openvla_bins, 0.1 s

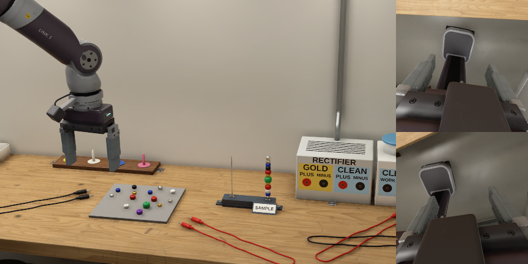R -221 61 1379, 4 94 34, 92 10 -37, 94. L -549 -7 1539, 3 94 34, 92 10 -37, 94. Base. Camera 823, -3 -94 -34

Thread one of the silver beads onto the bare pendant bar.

129 128 128 128 128 128 255 129 128 128 128 128 128 255 138 114 134
